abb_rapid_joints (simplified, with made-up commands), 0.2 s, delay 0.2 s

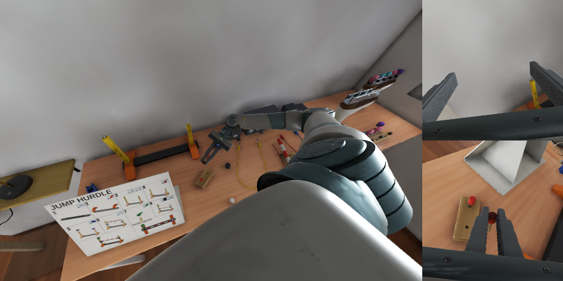R joints 31 61 -62 101 -61 55 -106, 437 -221 117, -12 81 -57, 92 30 23, 14. L joints 0 54 60 123 -74 76 -23, 454 492 617, 83 -54 -13, -55 -82 -16, 128. Torso joints 826. Base. Head -34 53. Camera 115 -41 783, 50 -34 -80, -56 -83 0
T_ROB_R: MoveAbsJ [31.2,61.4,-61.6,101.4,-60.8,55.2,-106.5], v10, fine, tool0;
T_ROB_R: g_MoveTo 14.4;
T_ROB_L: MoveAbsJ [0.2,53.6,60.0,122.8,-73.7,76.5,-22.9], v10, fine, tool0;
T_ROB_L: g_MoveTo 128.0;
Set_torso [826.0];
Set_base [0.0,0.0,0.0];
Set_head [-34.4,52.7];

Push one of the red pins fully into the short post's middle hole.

T_ROB_R: MoveAbsJ [31.9,64.1,-62.2,110.4,-77.9,43.8,-105.1], v200, fine, tool0;
T_ROB_R: g_MoveTo 0.4;
Set_base [0.0,-0.1,0.0];
Set_head [-34.3,52.7];
